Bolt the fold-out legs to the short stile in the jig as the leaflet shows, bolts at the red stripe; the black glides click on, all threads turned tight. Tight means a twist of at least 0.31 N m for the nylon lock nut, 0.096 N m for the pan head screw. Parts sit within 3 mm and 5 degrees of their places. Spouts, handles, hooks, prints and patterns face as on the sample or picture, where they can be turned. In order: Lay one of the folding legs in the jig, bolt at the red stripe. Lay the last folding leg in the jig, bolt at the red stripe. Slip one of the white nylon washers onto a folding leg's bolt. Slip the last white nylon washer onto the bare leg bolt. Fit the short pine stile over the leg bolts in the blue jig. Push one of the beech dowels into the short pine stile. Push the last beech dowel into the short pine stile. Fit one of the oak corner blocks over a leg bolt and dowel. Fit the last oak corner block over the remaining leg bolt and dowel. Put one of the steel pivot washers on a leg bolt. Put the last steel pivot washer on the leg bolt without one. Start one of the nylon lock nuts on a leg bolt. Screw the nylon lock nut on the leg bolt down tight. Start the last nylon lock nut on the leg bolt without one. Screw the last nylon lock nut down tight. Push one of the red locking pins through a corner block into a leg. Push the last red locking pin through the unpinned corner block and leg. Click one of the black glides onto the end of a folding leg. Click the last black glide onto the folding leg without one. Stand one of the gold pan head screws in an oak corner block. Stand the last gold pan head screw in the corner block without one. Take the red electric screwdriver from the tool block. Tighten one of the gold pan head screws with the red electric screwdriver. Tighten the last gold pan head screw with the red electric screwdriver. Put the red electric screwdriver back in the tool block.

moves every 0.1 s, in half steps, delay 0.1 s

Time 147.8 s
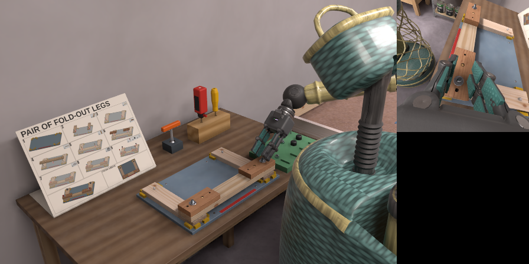C528 R549688572447566447429500571032e694625578

R520490539527452480500
R524504547532446478494
R528512549535444481500
R525516551538444484500
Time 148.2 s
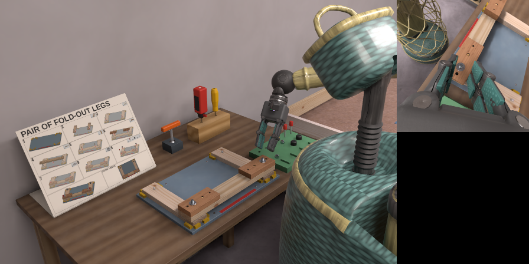C528 R554687581476582449409499542026e681616582

R525520551540446487500
R524522549541446491500
R524524549542444497500
R524526549541444499500
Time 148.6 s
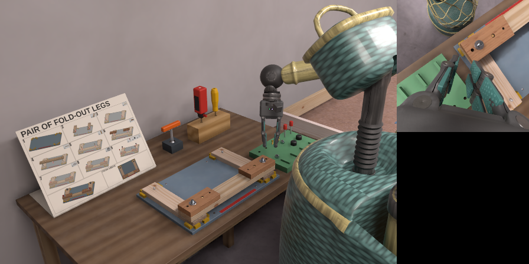C528 R559691592498595469400499503026e675611583

R521528544538448503500
R516532538536452506500
R512532527527464506500
R507530514516478504500
